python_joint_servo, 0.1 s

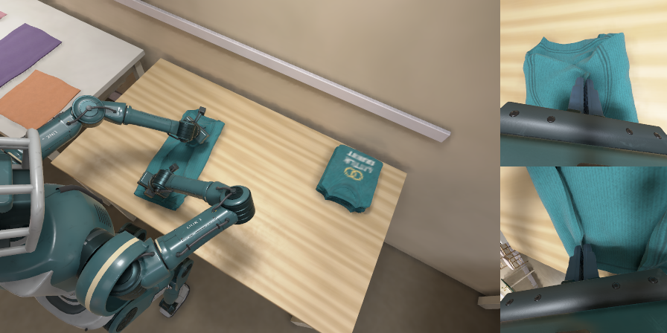R joints 85 27 -117 118 -109 33 90, 312 34 824, -5 55 -83, 10 -82 -56, 3. L joints 91 -5 -126 58 -110 57 64, 635 6 838, 56 17 -81, -17 -93 -31, 3. Torso joints 378. Base. Camera 110 -490 1844, 42 20 -89, 49 -87 3
right.servo_j([1.491, 0.472, -2.046, 2.063, -1.907, 0.573, 1.565])
right.gripper.move(0.003)
left.servo_j([1.584, -0.095, -2.196, 1.004, -1.924, 1.000, 1.115])
left.gripper.move(0.003)
torso.move(0.378)
base.move(0.000, 0.000, 0.000)

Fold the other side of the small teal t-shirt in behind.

right.servo_j([1.491, 0.480, -2.048, 2.069, -1.909, 0.572, 1.563])
right.gripper.move(0.005)
left.servo_j([1.578, -0.105, -2.195, 0.991, -1.923, 1.001, 1.112])
left.gripper.move(0.006)
